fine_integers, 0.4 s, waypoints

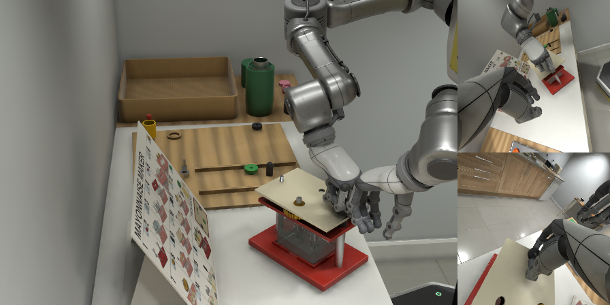R 608 179 154, 0 1 -100, -19 98 1, 11, tips 17 33 122, 18 72 123, 7 47 74, -11 44 66. L 655 359 247, 0 0 -100, -22 98 0, 14, tips 16 -35 134, 25 -66 135, 6 -66 135, -11 -66 131. Base. Camera 1282 1121 925, -36 -80 -49, -91 41 0
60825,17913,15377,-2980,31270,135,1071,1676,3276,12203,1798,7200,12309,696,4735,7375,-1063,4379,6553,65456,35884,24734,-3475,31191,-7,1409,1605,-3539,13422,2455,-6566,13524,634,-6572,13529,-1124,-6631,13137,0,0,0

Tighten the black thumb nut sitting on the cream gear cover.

60821,17840,15360,3390,31164,62,0,1772,4937,11674,2084,5542,11639,698,4739,6881,-1064,4495,6153,65394,35889,24770,-3476,31183,-2,1420,1578,-3579,13433,2467,-6578,13502,632,-6554,13537,-1126,-6624,13139,-5,1,0
